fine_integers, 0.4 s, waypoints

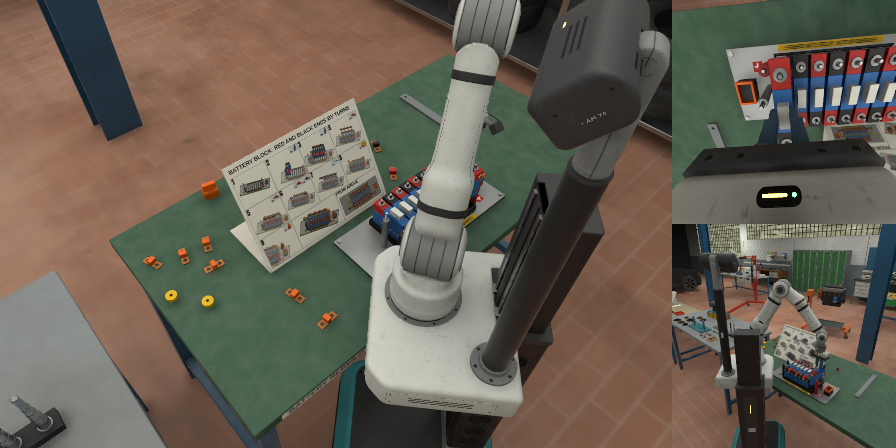R -31 -434 182, 0 0 -100, 67 74 0, 16. Base. Camera 167 630 1117, 8 -64 -76, -99 -11 -1
-3125,-43372,18181,11311,29265,17,1584,0,0,0

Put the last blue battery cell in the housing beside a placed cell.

-3117,-43279,15277,11310,29268,40,787,-11,-1,-1
